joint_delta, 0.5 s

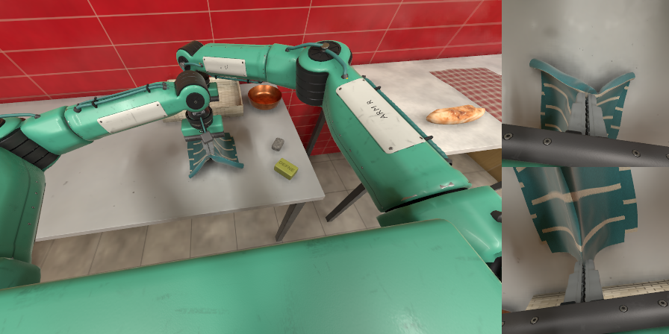R joints 96 -3 -104 53 -77 82 -127, 705 74 109, 0 0 -100, -1 100 0, 2. L joints 82 29 -82 109 85 -96 81, 521 67 112, 0 0 -100, -3 100 0, 2. Torso joints 569. Base. Head -9 54. Camera 128 -10 549, 57 -9 -82, -15 -99 0

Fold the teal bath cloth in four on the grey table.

R552525518510526544575498 L556507535490563456398499 T499 B500500500 E500500
